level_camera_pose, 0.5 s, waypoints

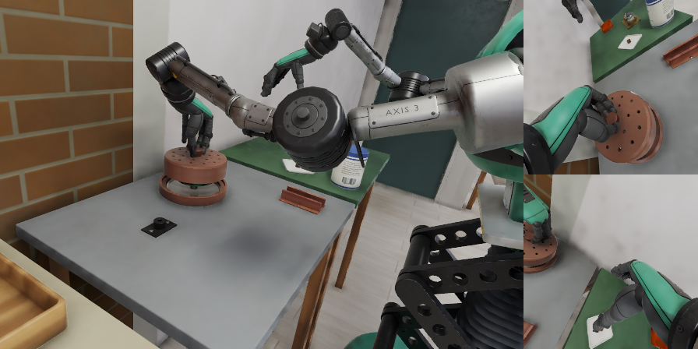R 80 140 919, 0 100 -1, -86 0 51, 96, tips 15 -12 123, 21 106 124, 4 106 125, -13 107 122, -28 104 102. L -114 264 743, 1 100 -1, -35 -1 -94, 16, tips 15 -30 124, 22 -62 126, 4 -62 125, -13 -56 122, -28 -58 110. Camera 372, 6 38 92, 99 -15 0
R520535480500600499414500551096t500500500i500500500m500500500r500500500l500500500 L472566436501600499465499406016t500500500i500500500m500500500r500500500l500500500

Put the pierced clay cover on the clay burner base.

L471569435500600502465502406002t503474490i498518493m501509496r500499500
